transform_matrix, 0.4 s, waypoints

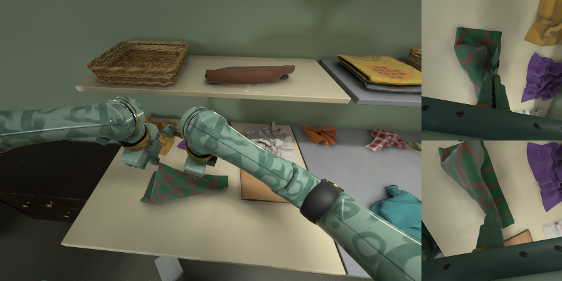R 416 78 1000, 25 16 -96, 96 -15 23, 0. L 428 213 999, 23 -2 -97, 96 -15 24, 2. Base. Head 6 46. Camera 135 8 1409, 69 7 -72, 10 -99 0
right matrix: 0.108 0.962 0.249 0.416 0.976 -0.151 0.160 0.078 0.191 0.226 -0.955 1.000; gripper: 0.000
left matrix: 0.153 0.960 0.235 0.428 0.988 -0.153 -0.021 0.213 0.016 0.235 -0.972 0.999; gripper: 0.002
base: 0.000 0.000 0.000
head: 0.101 0.800

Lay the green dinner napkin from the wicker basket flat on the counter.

right matrix: -0.054 0.961 0.270 0.427 0.983 0.005 0.181 0.077 0.173 0.275 -0.946 1.003
left matrix: 0.001 0.960 0.279 0.424 1.000 0.000 -0.002 0.216 -0.001 0.279 -0.960 1.001; gripper: 0.003
